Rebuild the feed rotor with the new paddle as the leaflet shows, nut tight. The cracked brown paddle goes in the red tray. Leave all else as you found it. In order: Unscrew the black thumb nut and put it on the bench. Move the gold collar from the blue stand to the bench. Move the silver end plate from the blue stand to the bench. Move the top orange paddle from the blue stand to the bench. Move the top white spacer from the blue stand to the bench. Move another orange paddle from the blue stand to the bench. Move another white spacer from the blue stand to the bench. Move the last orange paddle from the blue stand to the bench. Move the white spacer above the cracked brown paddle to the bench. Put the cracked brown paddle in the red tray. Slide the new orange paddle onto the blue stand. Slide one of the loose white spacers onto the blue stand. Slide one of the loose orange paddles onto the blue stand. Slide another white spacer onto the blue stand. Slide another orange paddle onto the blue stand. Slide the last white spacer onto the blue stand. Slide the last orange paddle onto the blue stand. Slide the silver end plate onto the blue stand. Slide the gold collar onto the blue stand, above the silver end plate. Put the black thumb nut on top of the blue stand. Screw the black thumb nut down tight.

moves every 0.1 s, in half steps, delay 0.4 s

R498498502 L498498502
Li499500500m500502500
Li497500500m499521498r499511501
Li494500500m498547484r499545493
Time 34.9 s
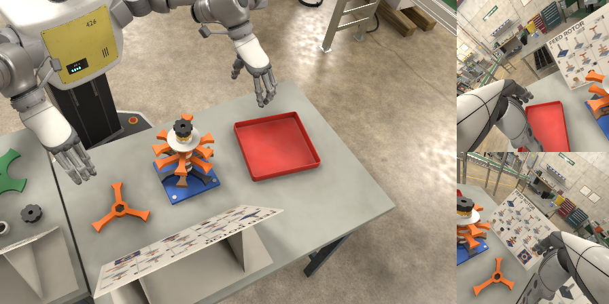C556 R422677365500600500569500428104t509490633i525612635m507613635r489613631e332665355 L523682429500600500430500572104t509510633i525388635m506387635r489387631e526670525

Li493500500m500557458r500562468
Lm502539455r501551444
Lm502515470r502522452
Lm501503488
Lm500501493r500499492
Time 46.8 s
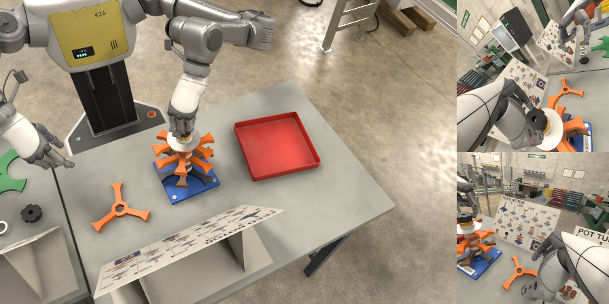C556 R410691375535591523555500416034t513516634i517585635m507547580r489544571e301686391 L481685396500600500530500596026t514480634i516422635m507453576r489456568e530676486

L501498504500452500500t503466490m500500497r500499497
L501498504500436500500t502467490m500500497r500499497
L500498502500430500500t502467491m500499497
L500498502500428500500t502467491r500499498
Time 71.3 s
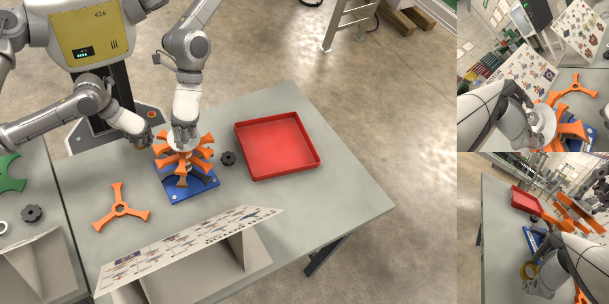C556 R443739416500600500596500471023t514524634i517575635m507549568r489547560e343701383 L481694396500600500503500600036t513485634i516413635m507453580r489456572e514621502

Rt501521495
Rt501521495
Rt501521495
Rt501521495
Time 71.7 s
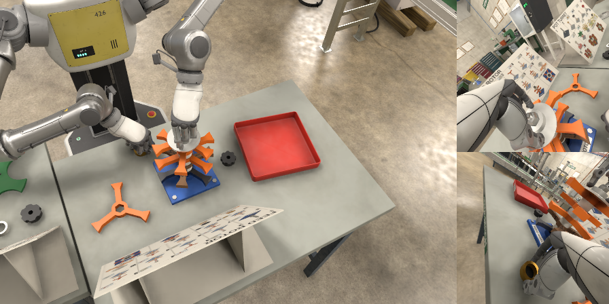C556 R443743416500600500596500472023t514523634i517575635m507549568r489547560e342705384 L481694396500600500503500600036t513485634i516413635m507453580r489456572e514621502

Rt501521495
R500498502t501521495 L500498502
Rt501521495
Rt501521495
Rt501522495
Rt501521495
R500500500t500517496i502483495 L498500502i500501500
R500498500t500507499i501493499 Lt501497500i500505500
Rt500499500i500501500 L498500502
L498500502i500505500
R498498502i500501500 Lt501497500i500505500
Rt500499500 Li500505500
Rt500498500i500502500 Lt501497500i500505500
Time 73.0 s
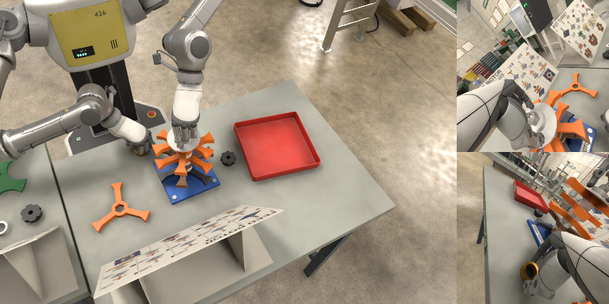C556 R444743416500600500596500471025t514522634i517576636m507549568r489547560e343705384 L481694396500600500503500600032t513483634i516417636m507453580r489456572e514621502

Rt499494500i500507500m500499503r500499503 Lt501496500i500506500
R498494500t499492500i500510500m500499506r500499505 Lt500500499i500501500
R497474496t499495500m500500506r500499506 Lt501493499i501508498m500500499r500500499
R497450492502502500500i500503500m500500507r500499505 Lt501484497i502516496m500500497r500500497
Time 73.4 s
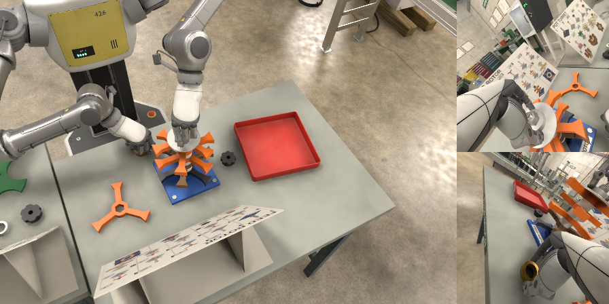C556 R443743416500600500596500471027t514521634i517578636m507549568r489547560e343705384 L481694396500600500503500600027t513480634i516422636m507453580r489456572e514621502

R495424491504506497500m500500506r500498505 Lt502478496i503522494m500500496
R495406493507512493500m500499505r500498504 L498496502t501479495r500500497
R495396495513520490500 L498476502t501478495i502522494m500500497r500500497
R495394497516526488500 L498450502t501479495m500500497r500500497
